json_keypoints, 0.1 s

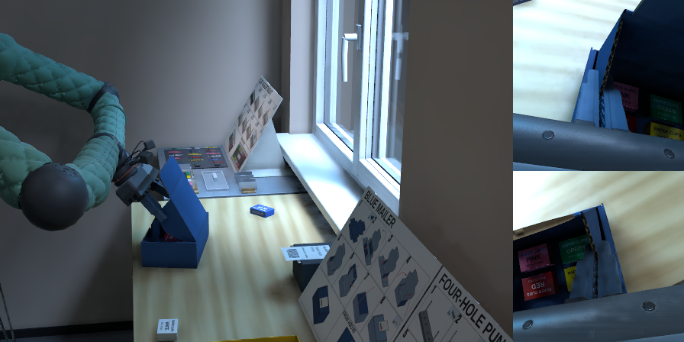R 635 -59 131, 64 -7 -76, -15 -99 -3, 2. L 656 129 113, 85 -5 -52, -3 -100 4, 2. Base. Camera 834 -1845 798, 2 95 -30, 100 -2 0
{"right": {"points": [558.1, -50.2, 222.7, 636.8, -48.4, 131.5, 633.4, -70.0, 130.8]}, "left": {"points": [554.3, 134.4, 175.7, 656.0, 117.5, 113.2, 656.7, 139.7, 112.4]}, "base": [0.0, 0.0, 0.000]}

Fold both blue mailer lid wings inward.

{"right": {"points": [535.7, -49.6, 196.9, 626.7, -49.8, 118.1, 624.1, -69.6, 117.6]}, "left": {"points": [539.6, 138.3, 149.2, 648.8, 121.1, 101.4, 649.9, 141.0, 100.9]}, "base": [0.1, 0.0, 0.000]}
